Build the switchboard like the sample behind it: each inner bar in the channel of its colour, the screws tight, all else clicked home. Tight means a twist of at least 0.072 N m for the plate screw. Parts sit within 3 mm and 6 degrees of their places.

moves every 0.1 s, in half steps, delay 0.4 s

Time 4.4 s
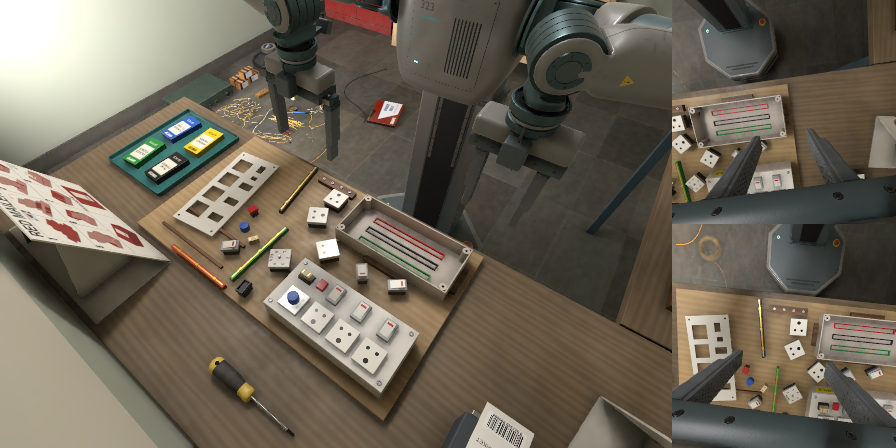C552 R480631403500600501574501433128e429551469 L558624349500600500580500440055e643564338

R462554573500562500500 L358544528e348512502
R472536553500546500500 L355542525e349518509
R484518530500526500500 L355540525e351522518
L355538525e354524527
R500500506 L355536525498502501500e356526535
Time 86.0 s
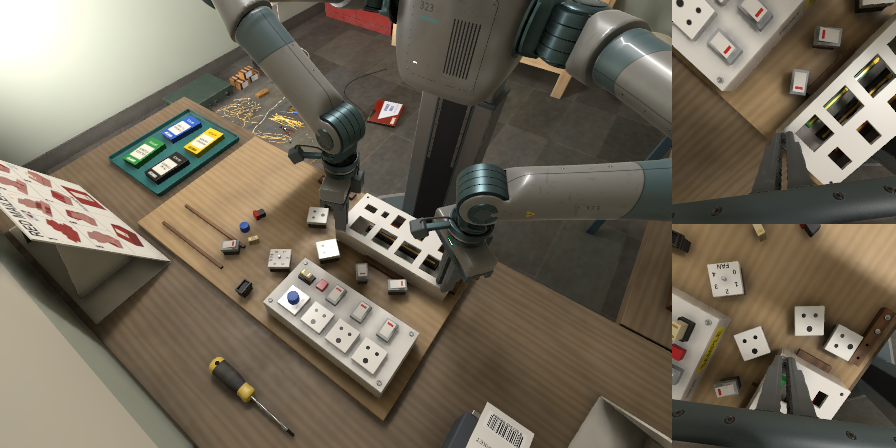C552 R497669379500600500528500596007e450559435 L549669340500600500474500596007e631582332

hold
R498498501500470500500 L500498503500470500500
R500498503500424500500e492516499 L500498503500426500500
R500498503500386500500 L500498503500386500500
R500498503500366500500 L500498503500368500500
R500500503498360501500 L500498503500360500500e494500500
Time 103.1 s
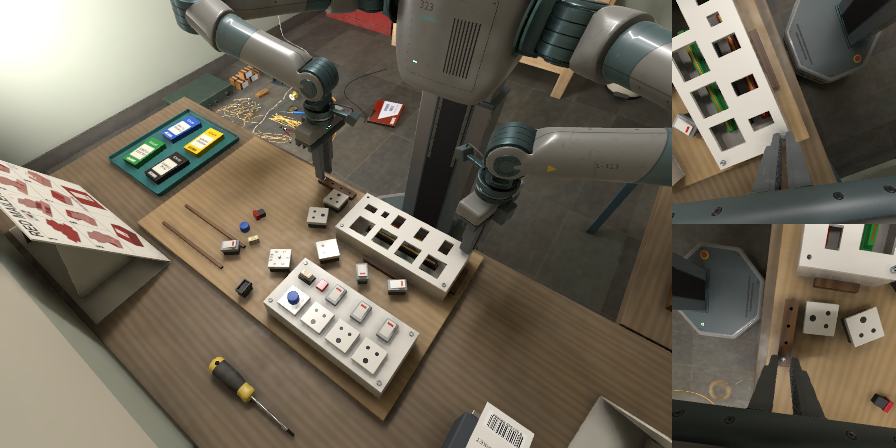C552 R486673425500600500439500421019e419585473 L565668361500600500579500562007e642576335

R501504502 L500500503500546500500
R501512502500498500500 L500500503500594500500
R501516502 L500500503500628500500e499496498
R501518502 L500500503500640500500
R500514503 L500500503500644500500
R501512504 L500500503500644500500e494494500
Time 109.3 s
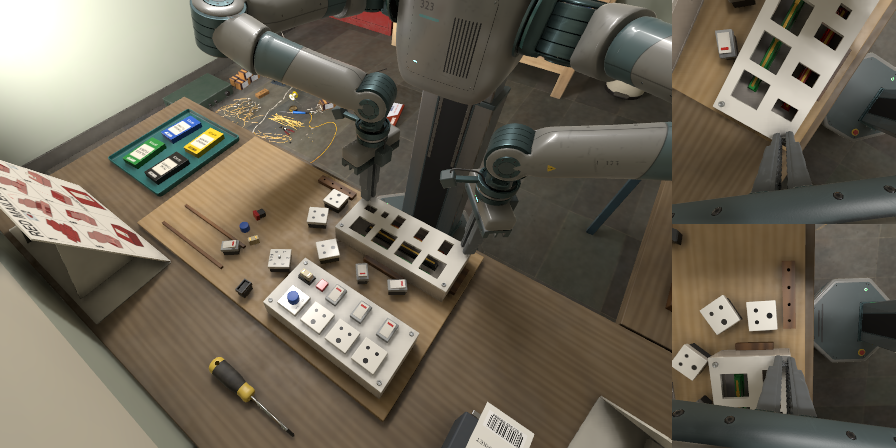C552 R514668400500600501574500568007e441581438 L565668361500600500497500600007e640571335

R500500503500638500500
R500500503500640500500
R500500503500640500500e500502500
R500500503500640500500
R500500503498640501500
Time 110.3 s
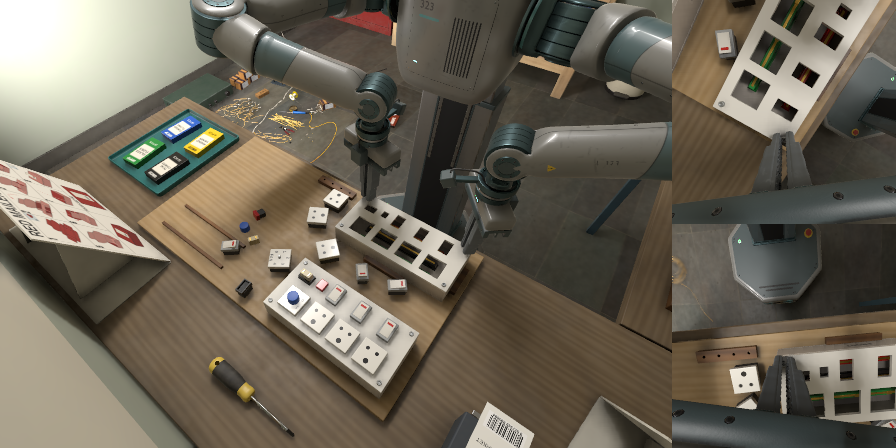C552 R514668400500600500554500416007e441582438 L565668361500600500497500600007e640571335

R500500503498640501500e502504499
R500500503500638500500
R500500503500638500500
R500500503500640500500
R500500503500640500500e502506499
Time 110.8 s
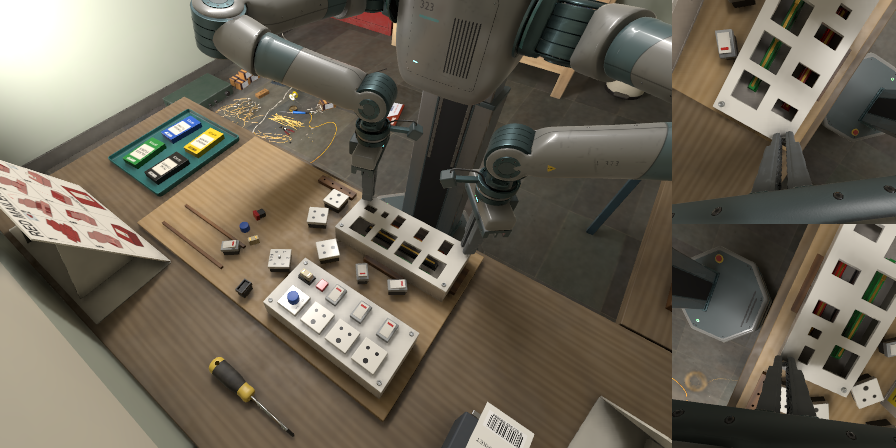C552 R514668400500600500455500411007e441582438 L565668361500600500497500600007e640571335

R500500503500640500500
R500500503500640500500
R500500503500640500500e498502501
R500500503500640500500
R500500503501638502500
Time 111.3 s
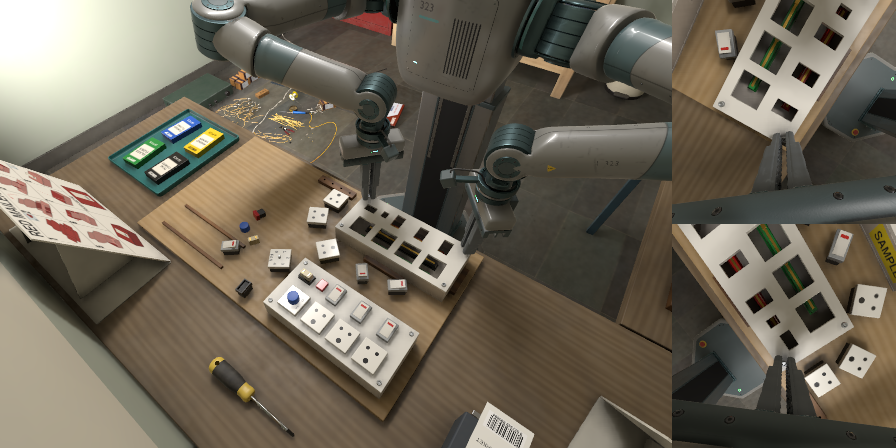C552 R514668400500600501400500492007e440583438 L565668361500600500497500600007e640571335

R500500503501638502500
R500500503500632500500
R500500503500594500500
R500500503500550500500
hold
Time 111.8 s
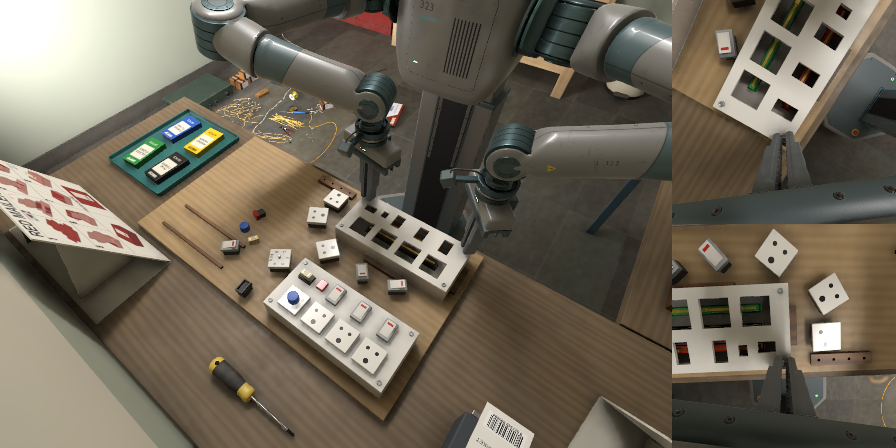C552 R514668400500600501442500581007e440584438 L565668361500600500497500600007e640571335

hold
hold
hold
R500500503500500500510 L500500503500498500510
R500500503500500500509 L500500503500498500509
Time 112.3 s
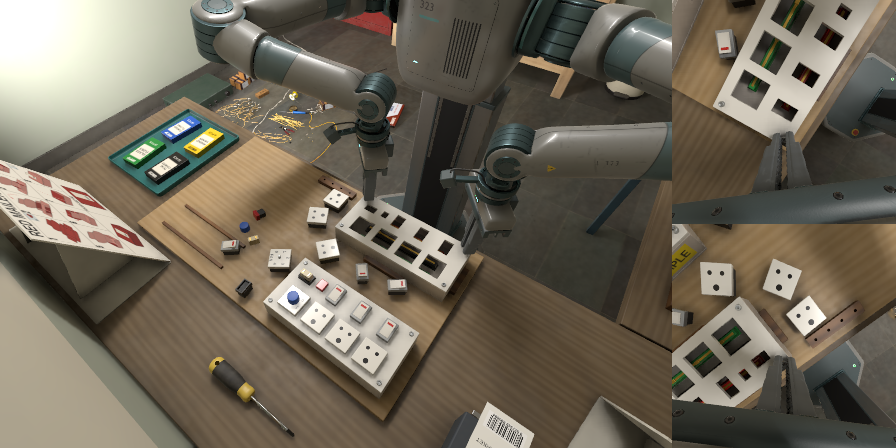C552 R514668400500600501489500599007e440585439 L565668361500600500497500600007e640571335

hold
hold
R500498503500474500500e502494499 L500496503500476500500e506520498
R500498503500430500500 L500496503500430500500
R500500503500390500500 L500498503500390500500
R500500503500368500500e503496497 L501500502500368500500
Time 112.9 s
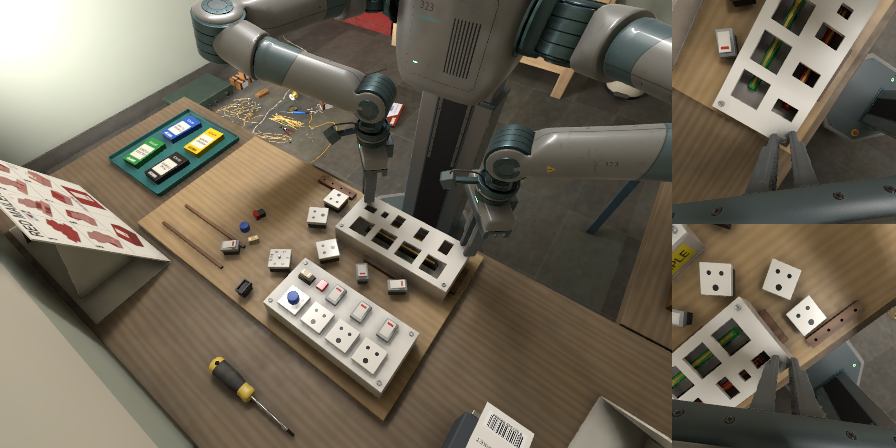C552 R514669400500600501490499599016e440585439 L565669361500600500496500600016e640571335

R498498501500360500500 L500498503500360500500
R498498501499356498500 L500498503500356500500
R500498503499356498500e497496503 L500498503500356500500
R500498503499356498500 L500498503500356500500
R500498503500356500500 L500498503499358498500e493504498
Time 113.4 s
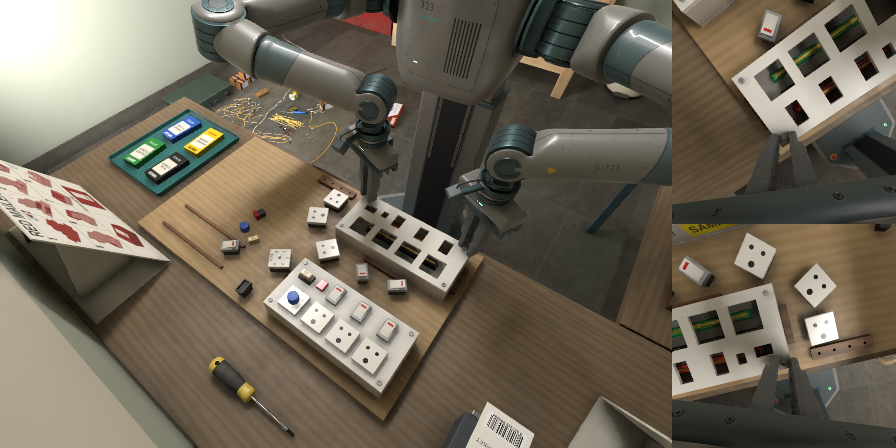C552 R514669400500600501450499586016e440584438 L565669361500600500456499590016e642575335

R500498503500356500500 L500498503499358498500
R500498503500356500500 L498498501500356500500e497500500
R500498503500358500500 L498498501500356500500
R500498503500358500500e500498500 L500498503500356500500
R500500503502358499500 L500498503500356500500
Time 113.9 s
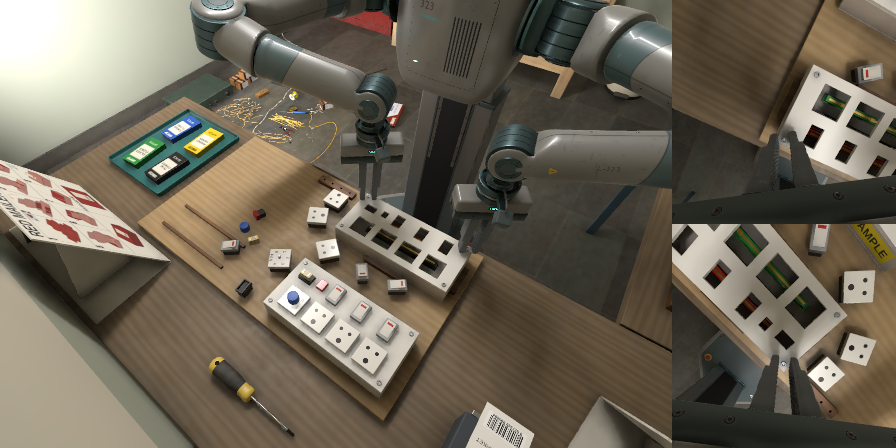C552 R514669400500600500401500488016e441583438 L565669361499600500400499495016e642577335

R500500503502356499500e500496500 L500498503500356500500
R500500503502356499500 L500498503500358500500
R500498503499356498500 L500498503500358500500e494504500
R500498503499356498500 L500498503500358500500
R500498503500356500500e500496500 L500498503500356500500
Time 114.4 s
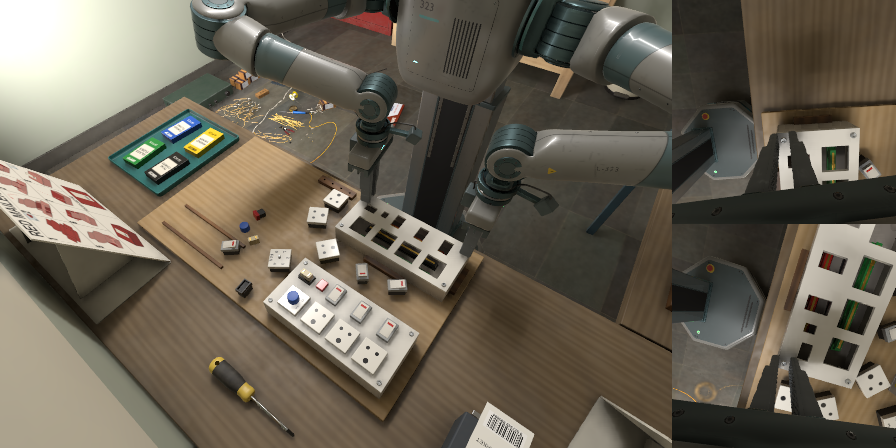C552 R514669400499600500461500408016e441582438 L565669361500600500455500411016e642578335

R500498503500356500500 L500498503500356500500
R500498503500358500500 L500498503500356500500e499504498
R500500503500358500500 L500500503500356500500
R500498503500356500500e502496499 L500498503500356500500
R500498503500356500500 L500498503501358502500
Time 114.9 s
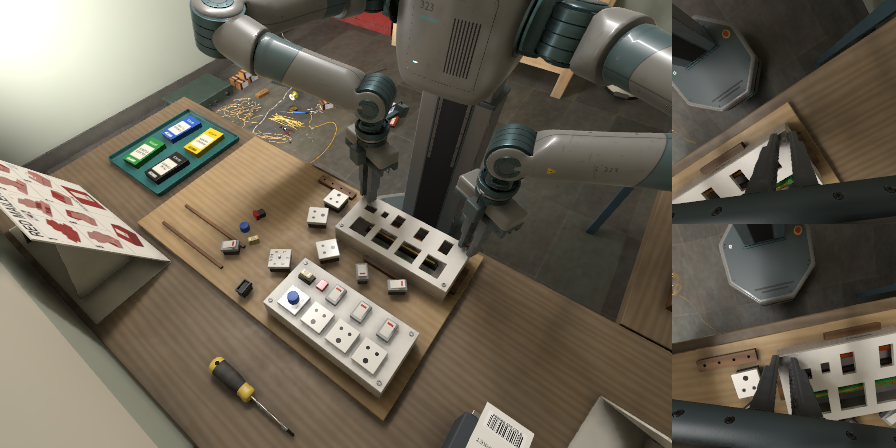C552 R514669400500600500562500421016e440582438 L565669361500600500556500417016e643579335

R500498503500356500500 L500498503501358502500e506504500
R501500502500374500500 L500498503500374500500
R500498503500418500500 L500498503500416500500
R498498501500460500484 L498498504500460500484
hold
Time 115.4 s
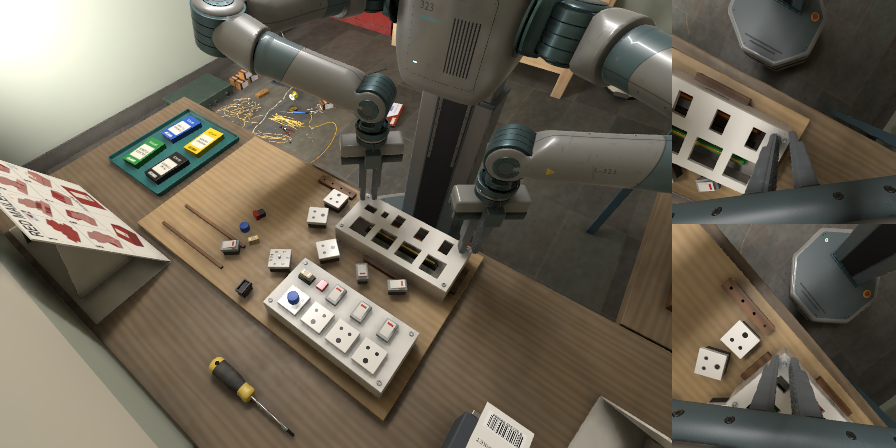C552 R514669400500600500599500516016e441581438 L565669361500600500600500508016e643580335

L500498503
hold
R500498503500518500500 L500498503500518500500
R500498503498562501500e502496499 L500498503500562500500
R500498503498604501500 L500498503500604500500
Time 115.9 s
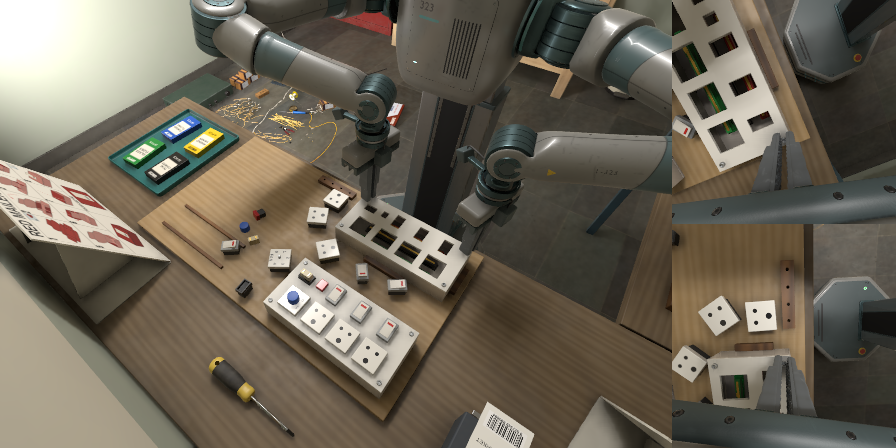C552 R514669400500600501574499567007e441581438 L565669361500600500579500561007e643581335

R500498503498630501500 L500498503500630500500e494490500
R500498503500640500500 L500498503500640500500
R500498503500642500500 L500498503500642500500
R500498503500644500500e500502500 L500498503498642501500
R500498503498644501500 L500498503498642501500
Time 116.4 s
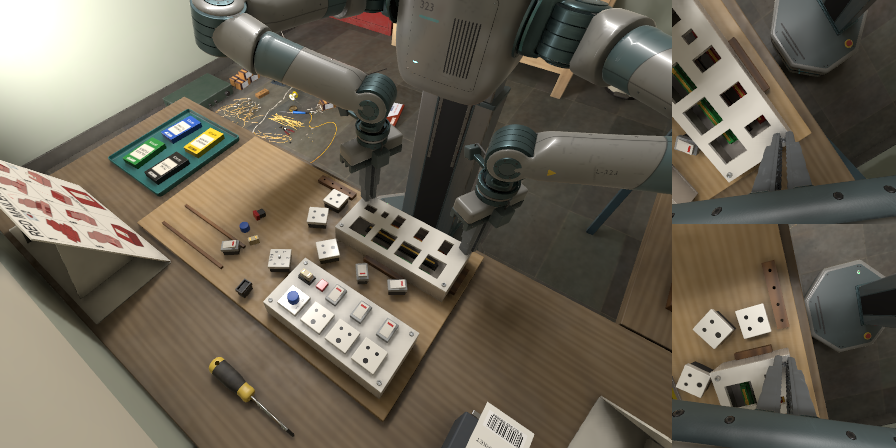C552 R514669400500600501590500543007e441581438 L565669361500600500593500536007e643581335

R500498503498644501500 L500498503498644501500e497494500
R500498503500644500500 L500498503500644500500
R500498503500644500500e500504500 L500498503499644498500
R500498503500644500500 L500498503499644498500
R500498503500642500500 L500498503498644501500e496492501
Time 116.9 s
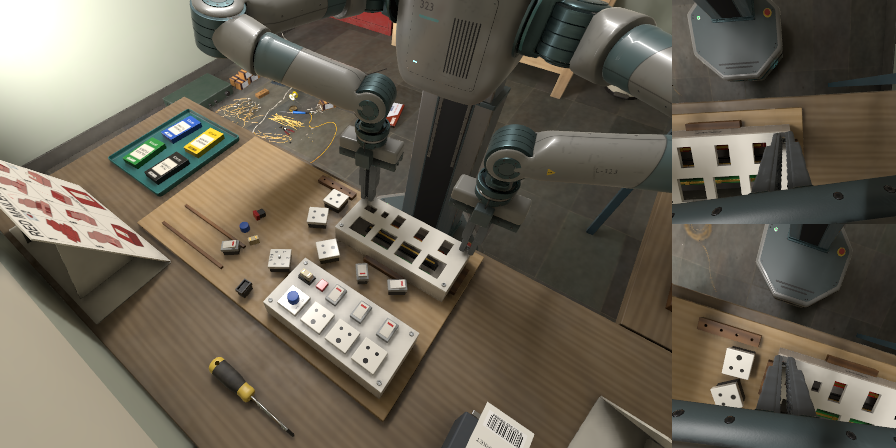C552 R514669400500600500582500443007e441581438 L565669361500600500578500438007e643579335

R500498503500642500500 L501498502498644501500
R500498503500644500500e498500501 L501498502498644501500
R500498503500644500500 L501498502498642501500
R500498503500644500500 L501498502497642500500e494494500
R500498503500644500500 L501498502497644500500
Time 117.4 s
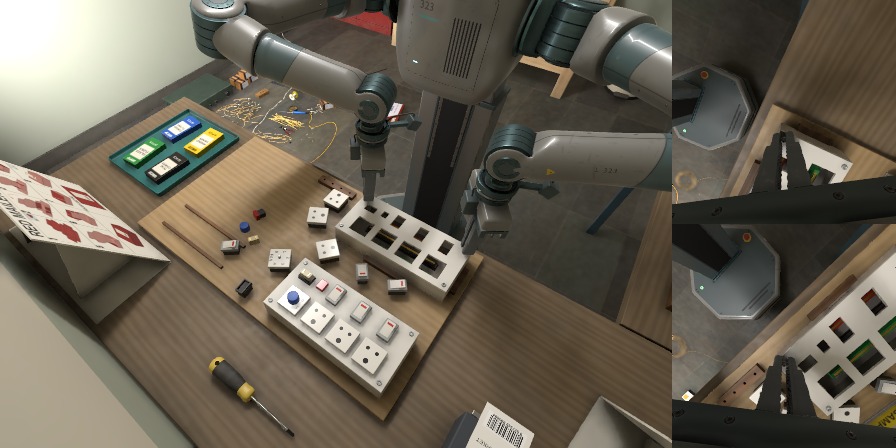C552 R514669400500600500491500400007e441582438 L565669361500600500484500401007e642578335

R500498503501644502500 L500498503497644500500
R500498503501644502500 L500498503500644500500e494494500
R500498503501642502500 L500498503500644500500
R500498503498642501500e500502500 L500498503500644500500
R500498503498644501500 L500498503498644501500
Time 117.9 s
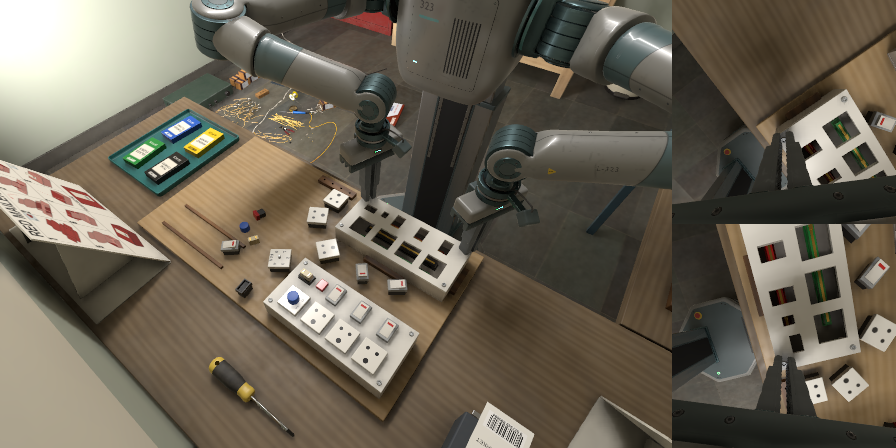C552 R514669400500600500409500459007e440583438 L565669361499600500406500466007e642577335

R500498503498644501500 L500498503498642501500e493494501
R500498503500644500500 L500498503498642501500
R500498503500632500500e498502501 L500498503500632500500
R500498503500592500500 L500498503500592500500
L500498503500548500500
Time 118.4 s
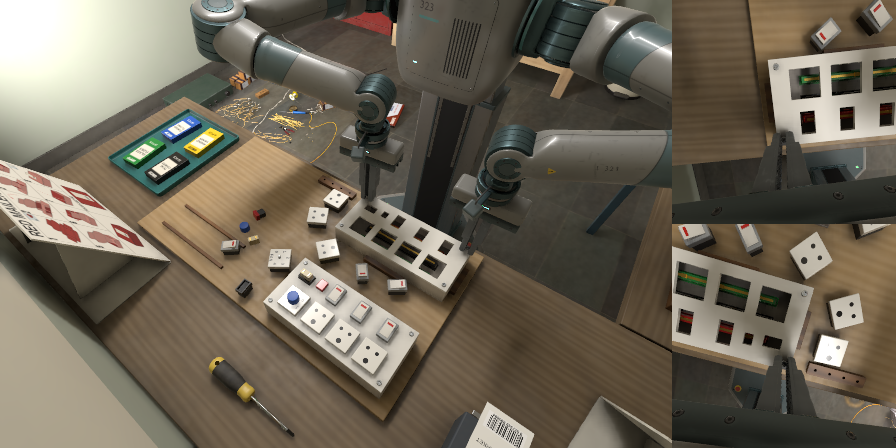C552 R514669400500600501420500559007e440584438 L565669361500600500425500566007e642576335

hold
R500498503500504500500
hold
R500498503500500500510 L500498503500500500510
R500498503500500500509 L500498503500500500509
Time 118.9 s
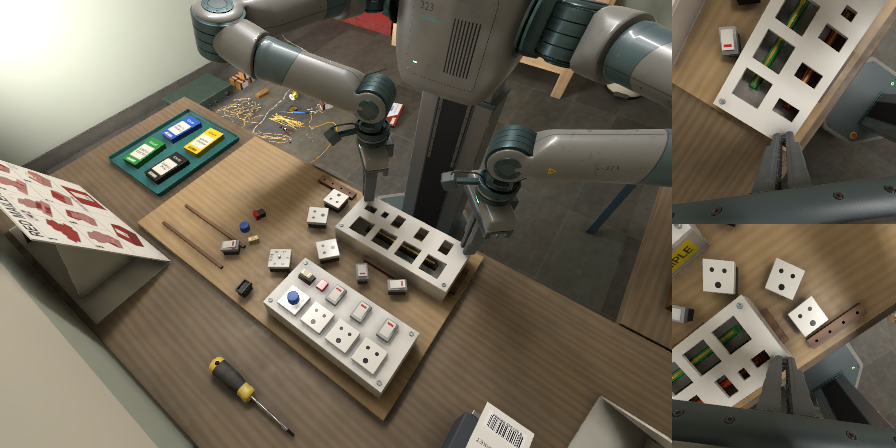C552 R514669400500600500488500599007e440584439 L565669361500600500495500600007e642575335

hold
hold
hold
R500498503500470500500 L500498503500470500500
R500498503500424500500 L500498503500424500500e494500500
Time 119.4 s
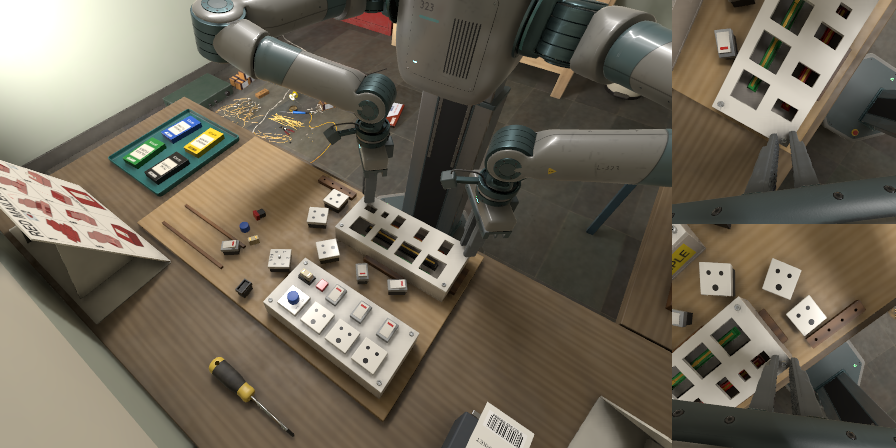C552 R514669400500600500490500599016e440584439 L565669361500600500497500600016e642575335

R500500503500386500500 L500498503500386500500
R500500503500366500500 L500498503500366500500
R500500503500360500500e502496499 L500498503500360500500e497506500
R500498503500356500500 L498498501500356500500
R500498503500356500500 L498496501499356498500
R500498503499356498500 L500496503500356500500e497504500
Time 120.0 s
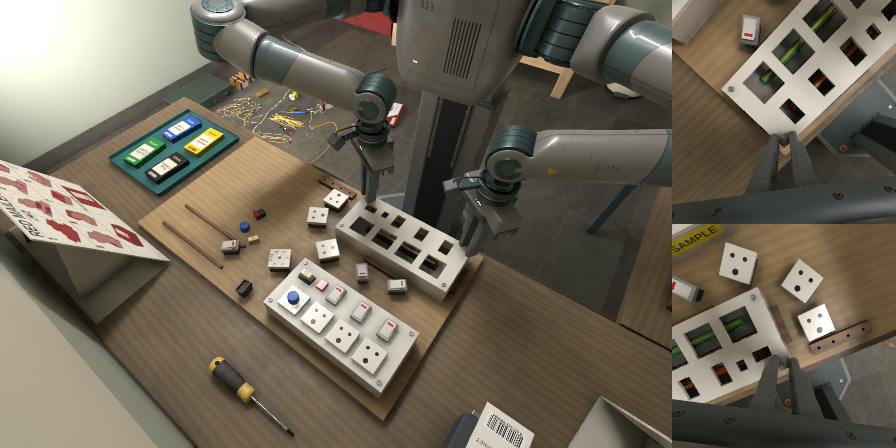C552 R514669400500600501457499590016e440584438 L565669361499600501463499593016e642575335

R500498503499356498500 L500498503500356500500
R500498503499356498500e503494500 L500498503500356500500
R500498503500356500500 L500498503500356500500e499504498
R500498503500358500500 L500498503500358500500
R500498503500358500500 L500498503500358500500
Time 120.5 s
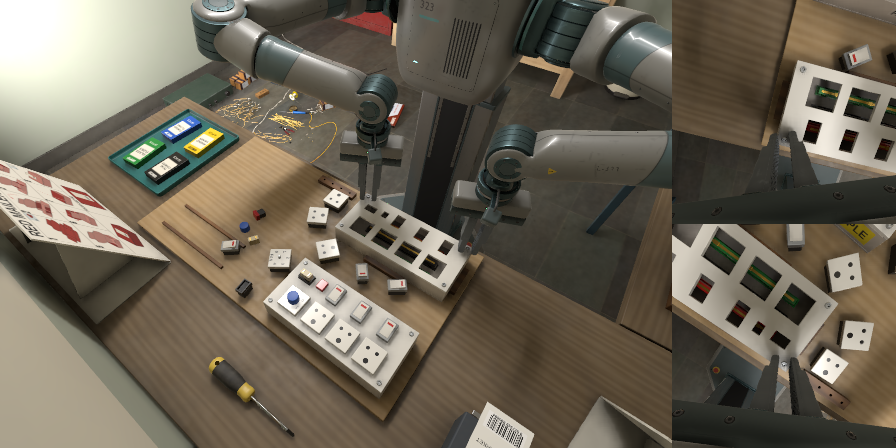C552 R514669400499600501400499507016e441584438 L565669361499600500401499515016e642577335

R500500503500356500500 L500498503502356499500e496506498
R500498503500356500500 L500498503502356499500
R500498503502356499500 L500498503500356500500
R500498503502356499500e500498500 L500498503500356500500e494504500
R500498503500356500500 L500498503500356500500
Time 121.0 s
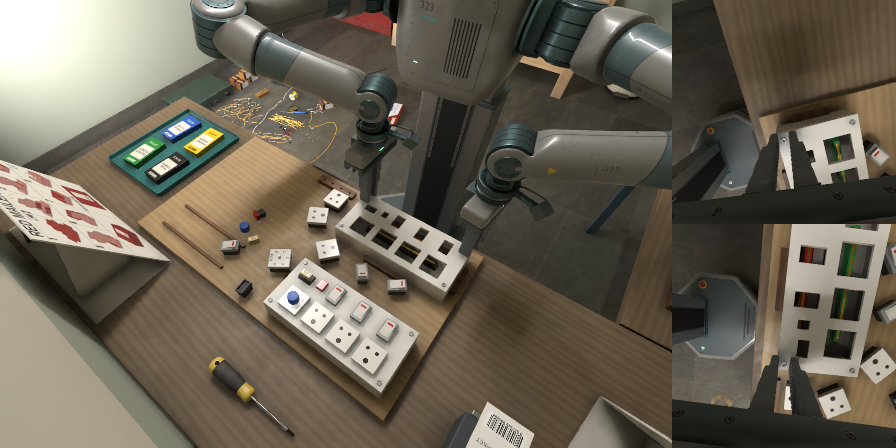C552 R514669400500600500445500417016e441582438 L565669361499600500439499421016e643578335

R500498503500356500500 L500498503500356500500
R500498503500358500500 L500498503500356500500e502504499
R500498503500358500500e500498500 L500498503500358500500
R500498503500356500500 L500498503500358500500
R500498503500356500500 L500498503500356500500
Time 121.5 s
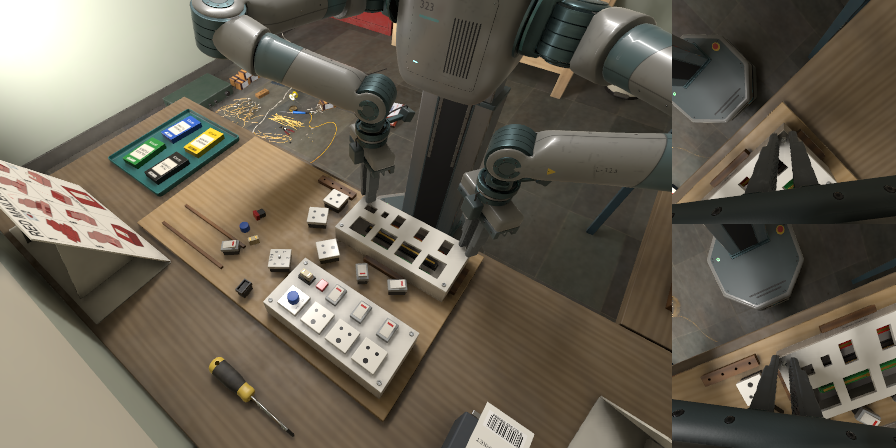C552 R514669400500600500546500411016e441582438 L565669361500600500539500408016e642579335

R500500503500356500500e500496500 L500498503500356500500e502506499
R498500501500356500500 L500498503500356500500
R498498501500378500500 L500498503500378500500
R500498503500422500500 L500498503500422500500
R500498503500464500484 L500498503500464500484
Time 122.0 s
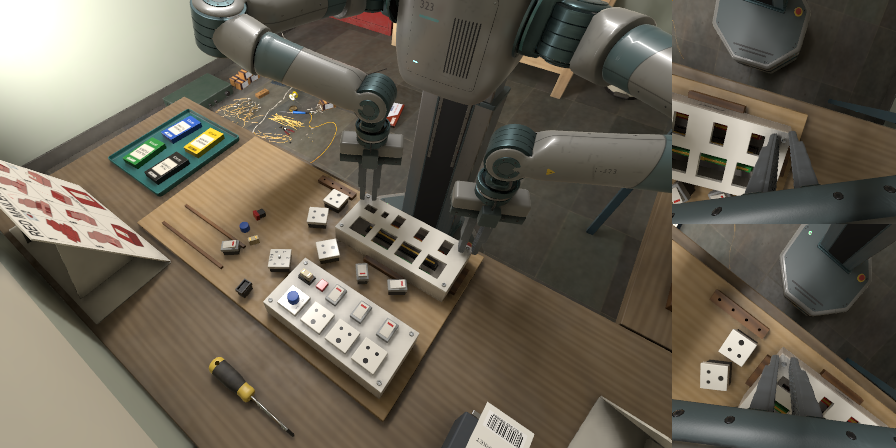C552 R514669400500600500600500497016e441581438 L565669361500600500599500489016e643580335

R500498503
hold
hold
R500498503500522500500 L500498503500522500500
R500498503500566500500 L500498503500566500500e494494500
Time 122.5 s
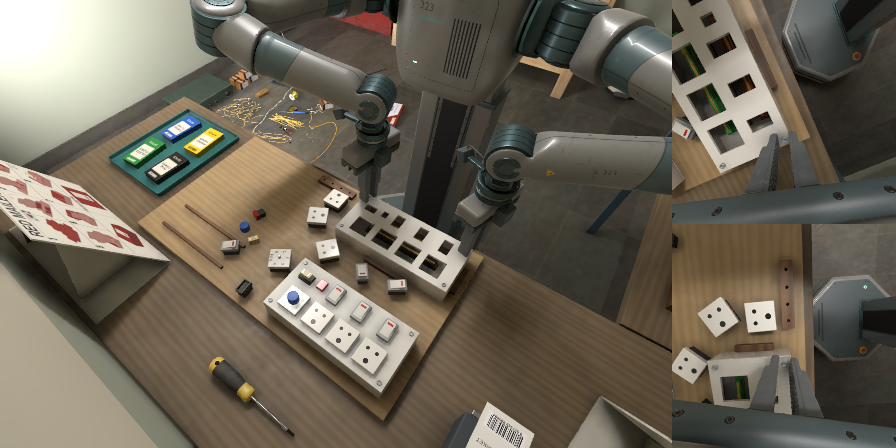C552 R514669400500600501575500566008e441581438 L565669361500600500580500561008e643581335

R500498503500608500500 L500498503500608500500
R500498503498632501500e500498500 L500498503500632500500
R500498503498640501500 L500498503500640500500e494494500
R500498503498642501500 L500498503500642500500
R500498503500644500500 L500498503500642500500
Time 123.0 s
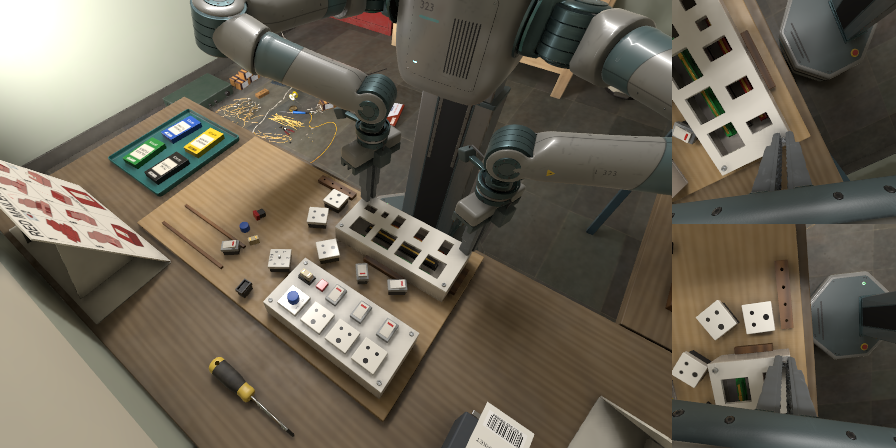C552 R514669400500600501582500557007e441581438 L565669361500600500586500550007e643581335

R500498503500644500500 L500498503500644500500e494494500
R498498501500644500500 L500498503500644500500
R498498501500644500500e498504501 L500498503500644500500
R500498503500644500500 L500498503500644500500
R500498503500642500500 L501498502500644500500e500492500
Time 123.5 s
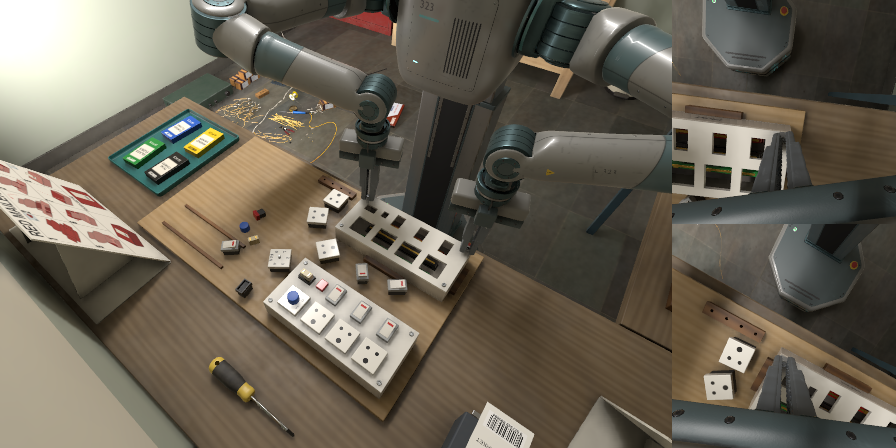C552 R514669400500600500592500460007e441581438 L565669361500600500589500454007e642580335

R500498503500642500500 L501498502500644500500
R500498503501644502500e503498497 L501498502500642500500
R500498503501644502500 L501498502500642500500
R500498503501644502500 L501498502498642501500e498492501
R500498503498644501500 L501498502498644501500
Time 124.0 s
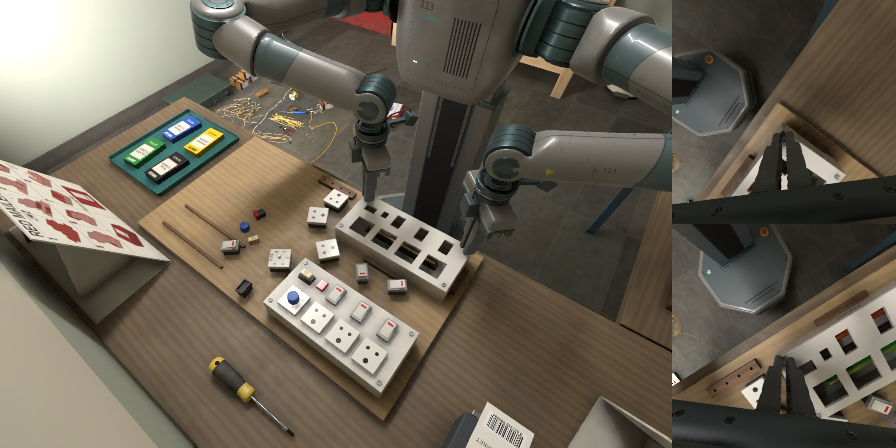C552 R514669400500600500510500401007e440582438 L565669361500600500503500400007e642579335

R498498504498644501500 L500498503498644501500
R498498504498644501500 L500498503498644501500
R498498504500642500500e500504500 L500498503498644501500e493494501
R498498504501642502500 L500498503498644501500
R500498503501644502500 L500498503498644501500
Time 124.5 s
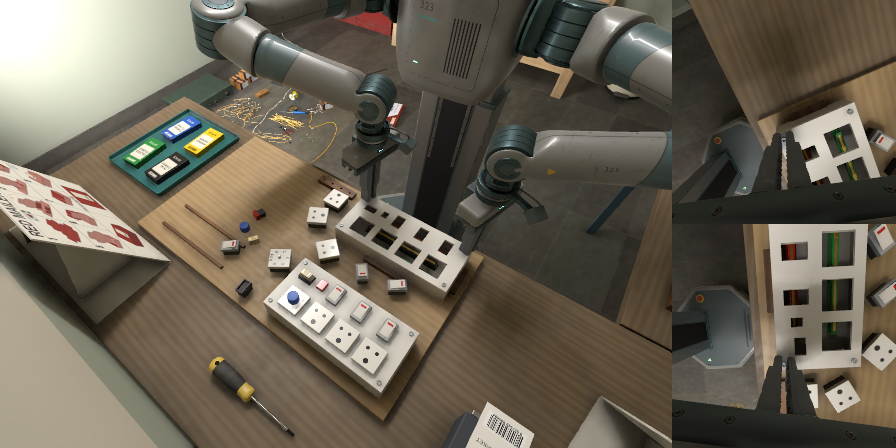C552 R514669400500600501418500442007e441583438 L565669361499600500414500448007e642577335

R500498503501644502500 L500498503498642501500e496494501
R500498503500644500500 L500498503500642500500
R500498503498644501500e502502499 L500498503500644500500
R500498503498630501500 L500498503498630501500
R500498503500586500500 L500498503498588501500
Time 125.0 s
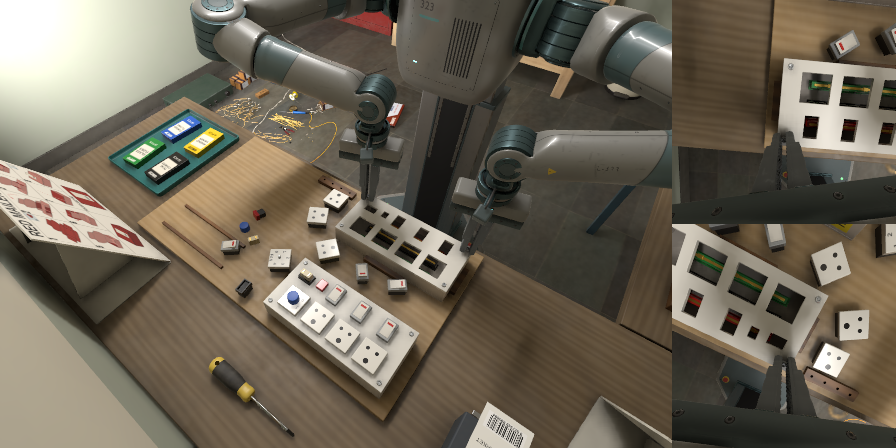C552 R514669400500600500410500543007e440584438 L565669361499600500413499550007e642576335

R500498503500544500500
hold
hold
hold
R500498503500500500510 L500498503500500500510
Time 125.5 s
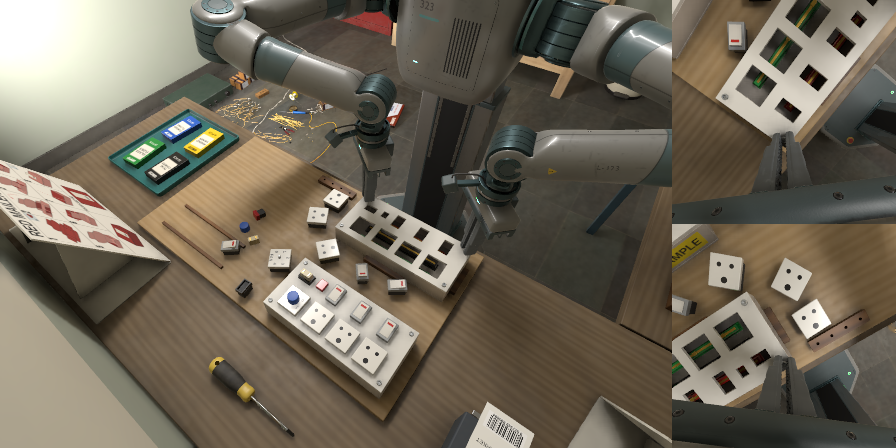C552 R514669400500600500483500599007e440585438 L565669361499600500491500600007e642575335

R500498503500498500509 L500498503500500500508
hold
hold
hold
R500498503500468500500 L498498501500466500500
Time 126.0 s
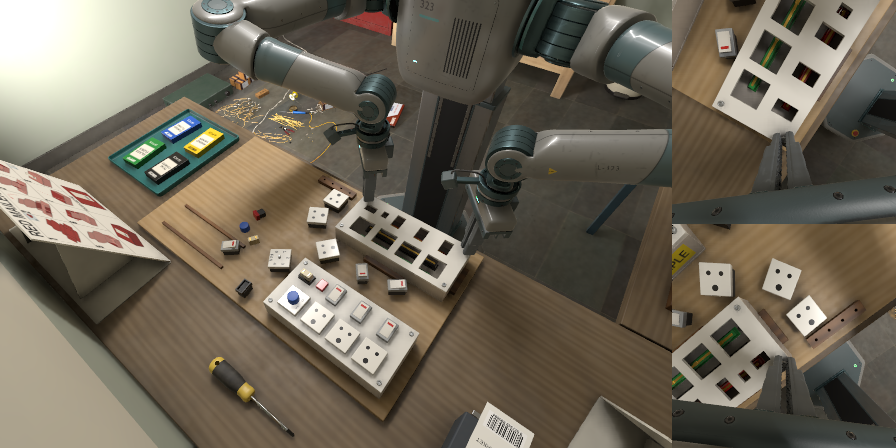C552 R514669400500600500490500599007e440585438 L565669361499600500497500600007e642575335

R500498503500422500500 L500498503500420500500e497500500
R500498503500382500500 L500498503500382500500
R500498503500364500500e502494499 L500498503500364500500
R500498503500358500500 L500498503500360500500
R500498503500356500500 L500498503500358500500e499504498
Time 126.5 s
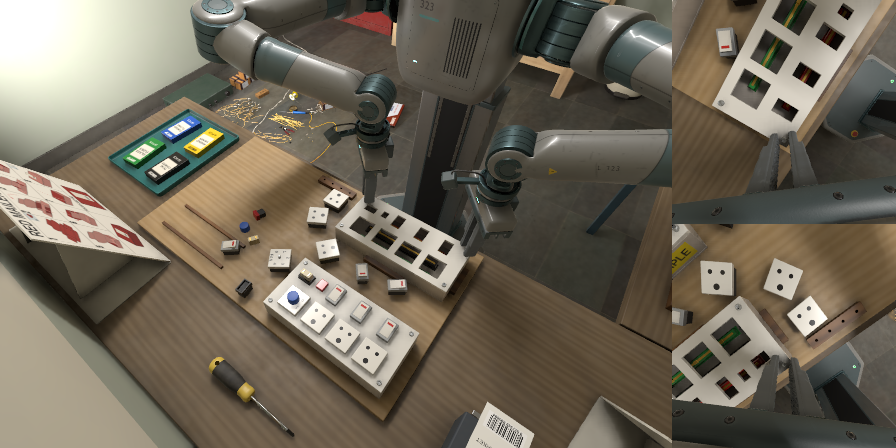C552 R514669400500600500485500599016e440585438 L565669361499600500492499600015e642575335

R500498503500356500500 L500498503502356499500
R500498503500356500500 L500498503502356499500
R500498503500358500500e500496500 L500498503502356499500e499504498
R500498503500358497500 L500498503500356500500
R500498503502356499500 L500498503499356498500
